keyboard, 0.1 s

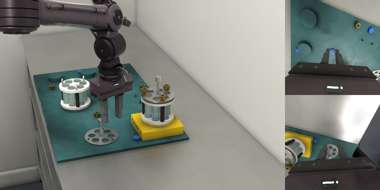R -86 617 1117, -1 100 0, -78 -1 -63, 35. L -126 650 1585, 1 100 -1, 53 -2 -85, 19. Base. Camera 748, 0 44 90, 100 0 0

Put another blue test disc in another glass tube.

L> a11 r8 s15 e4 x8
